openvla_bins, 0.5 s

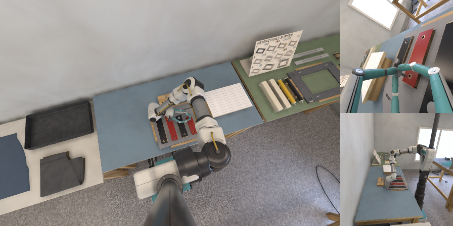R 156 30 1142, 94 20 27, -32 31 89, 8, tips 0 -4 196, 12 4 198, -14 5 198. Base. Camera 1138, 0 -36 -93

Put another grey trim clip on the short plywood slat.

128 133 133 137 128 128 0 128 128 128 128 128 128 128 128 128 128 128 128
